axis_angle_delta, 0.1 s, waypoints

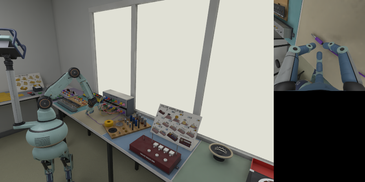R 218 -355 50, 56 25 -79, -73 -30 -62, 24, tips 0 -20 146, 17 10 147, -17 10 147. Base. Camera -1489 -475 857, 92 -25 -31, -26 -97 2

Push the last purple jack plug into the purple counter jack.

position: 1.2 0.4 -2.4; rotation: -0.80 0.16 0.59 0.6; gripper: 2.5; thumb: 0.0 0.0 0.0; index: 0.0 0.0 0.0; middle: 0.0 0.0 0.0
base: 0.0 0.0 0.0
